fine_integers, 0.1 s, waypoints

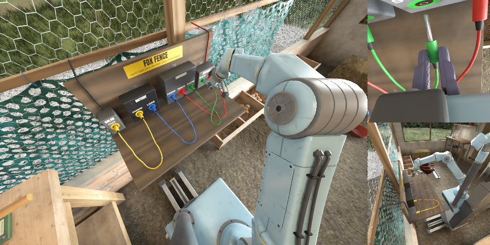R 396 567 67, 0 42 -91, 100 1 0, 12. Camera -18 240 507, 33 43 -84, 80 -60 0
39591,56737,6734,-19694,-19911,-4341,1234

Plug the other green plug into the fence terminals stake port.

39672,58178,6934,-19694,-19914,-4334,25
